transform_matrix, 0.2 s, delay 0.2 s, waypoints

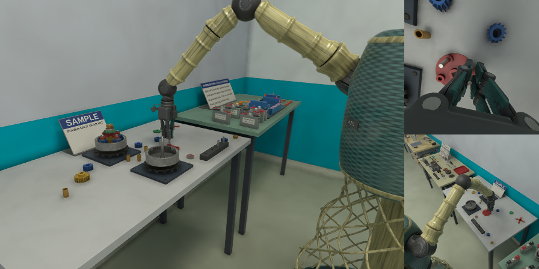R 830 -436 61, 1 -1 -100, -53 -85 0, 8. Base. Camera 715 767 483, -4 -94 -33, -100 3 3
matrix: 0.849 -0.528 0.010 0.830 -0.528 -0.849 -0.011 -0.436 0.015 0.004 -1.000 0.061; gripper: 0.008
base: 0.000 0.000 0.000

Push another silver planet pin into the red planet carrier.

matrix: 0.845 -0.535 0.009 0.830 -0.535 -0.845 -0.006 -0.436 0.011 0.000 -1.000 0.053; gripper: 0.000
